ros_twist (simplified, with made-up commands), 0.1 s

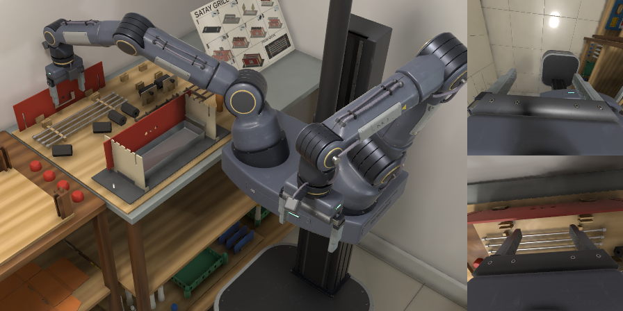R 234 -789 83, 0 -5 -100, -100 0 0, 93. L 386 221 276, 0 0 -100, 0 -100 0, 110. Base. Camera 1134 625 1178, -59 -48 -64, -64 77 2

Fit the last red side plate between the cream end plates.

right_twist: {linear: {x: 0.003, y: -0.069, z: 0.037}, angular: {x: 0.00, y: 0.00, z: 0.00}}
right_gripper: {position: 0.093}
left_twist: {linear: {x: 0.000, y: 0.000, z: 0.000}, angular: {x: 0.00, y: 0.00, z: 0.00}}
left_gripper: {position: 0.110}
cmd_vel: {linear: {x: 0.000, y: 0.000}, angular: {z: 0.00}}
